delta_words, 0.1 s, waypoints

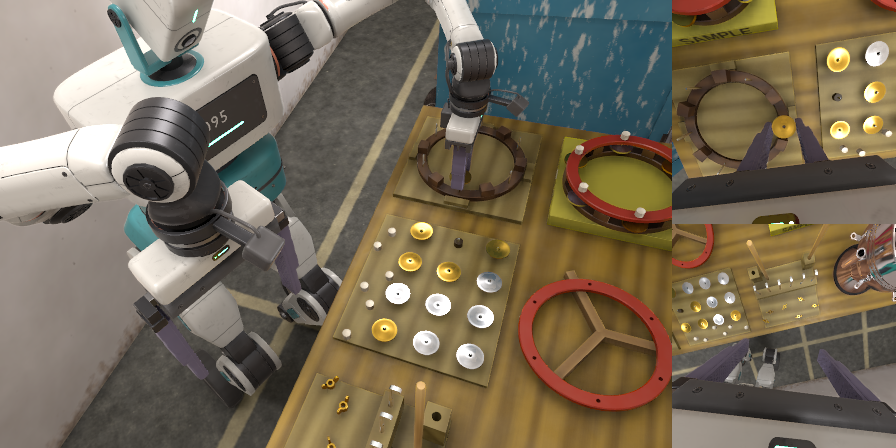R -157 502 287, 0 100 0, -69 0 -72, 128. L 171 750 738, 0 100 0, -38 0 -93, 43. Base. Camera 820, -8 76 64, 99 11 0

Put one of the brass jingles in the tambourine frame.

L down 17 tipaway 0 close 3 B500500500
